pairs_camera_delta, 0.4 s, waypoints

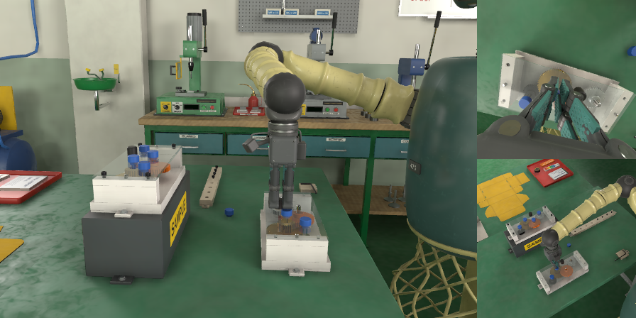R 92 89 922, -1 97 24, 4 -24 97, 7. Base. Camera 1271, 2 -97 -25

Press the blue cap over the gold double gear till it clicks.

position x=+0 y=+6 z=+1 rotation rx=+0.1 ry=+0.0 rz=+0.0 grip=+2 | base forward=+0 left=+0 turn_left=+0.0
